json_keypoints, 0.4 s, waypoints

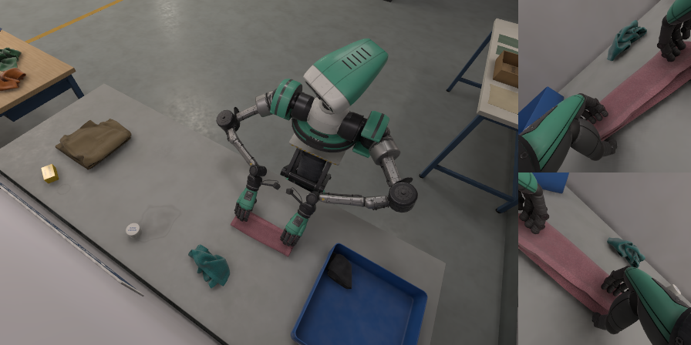R 507 -134 22, 12 1 -99, 99 8 12, 47, tips 15 16 124, 21 78 125, 4 79 125, -12 79 122, -27 81 109. L 507 73 23, 13 -2 -99, -98 12 -13, 46, tips 15 -18 124, 21 -79 125, 4 -78 125, -13 -79 122, -27 -81 109. Base. Camera 987 130 1161, -52 -24 -82, -49 87 5
{"right": {"points": [492.0, -135.4, 141.0, 473.8, -136.9, 17.8, 540.0, -131.3, 26.1], "thumb": [15.0, 16.5, 124.0], "index": [21.0, 77.9, 124.9], "middle": [3.8, 79.0, 125.4], "ring": [-12.4, 79.1, 122.1], "little": [-27.2, 81.3, 109.3]}, "left": {"points": [491.5, 75.9, 141.7, 474.4, 76.9, 18.5, 539.2, 69.1, 27.0], "thumb": [15.3, -17.6, 124.3], "index": [21.1, -78.5, 125.4], "middle": [3.8, -78.4, 125.3], "ring": [-12.5, -79.3, 121.8], "little": [-27.1, -81.2, 109.1]}, "base": [0.0, 0.0, 0.000]}

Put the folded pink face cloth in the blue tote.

{"right": {"points": [496.4, -135.2, 135.5, 473.2, -137.0, 12.9, 540.6, -131.3, 18.9], "thumb": [15.1, 15.3, 123.9], "index": [21.0, 77.5, 124.4], "middle": [3.8, 79.5, 124.6], "ring": [-12.3, 78.7, 121.1], "little": [-27.2, 80.4, 109.3]}, "left": {"points": [496.4, 74.7, 136.3, 473.9, 77.0, 13.8, 539.8, 69.0, 19.7], "thumb": [15.4, -14.1, 124.4], "index": [21.1, -77.5, 125.4], "middle": [3.8, -77.4, 125.3], "ring": [-12.5, -77.6, 121.8], "little": [-27.2, -79.7, 109.3]}, "base": [0.0, -0.1, 0.000]}
